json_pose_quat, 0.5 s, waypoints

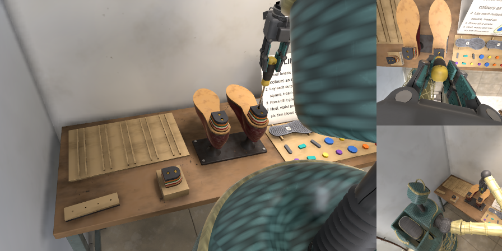R 594 -363 392, 0 0 -100, -38 -92 0, 30. Base. Camera 2 204 822, 66 -32 -67, -41 -91 3
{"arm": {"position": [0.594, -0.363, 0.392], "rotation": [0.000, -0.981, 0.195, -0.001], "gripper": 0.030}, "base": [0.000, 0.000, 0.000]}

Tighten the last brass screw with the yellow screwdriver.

{"arm": {"position": [0.593, -0.362, 0.390], "rotation": [0.000, -0.765, 0.644, -0.003], "gripper": 0.000}}
